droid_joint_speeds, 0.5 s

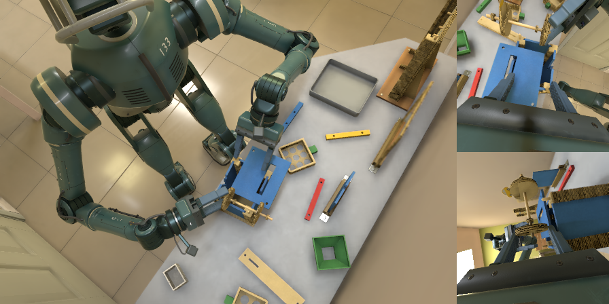R joints 24 35 -26 109 -74 53 29, 453 -48 189, 18 98 -13, 7 -14 -99, 61. L joints 47 39 -39 125 -108 85 0, 417 73 188, 26 -57 -78, -91 -41 0, 72. Torso joints 333. Base. Camera 678 -85 1045, -34 14 -93, 62 78 -11

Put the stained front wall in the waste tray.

[-0.04, -0.03, -0.02, -0.03, -0.01, -0.01, -0.07, 0.51, 0.37, -0.53, -0.42, -0.20, -0.16, 0.42, 0.42, 0.47, 0.000, 0.000, 0.000, 0.000]
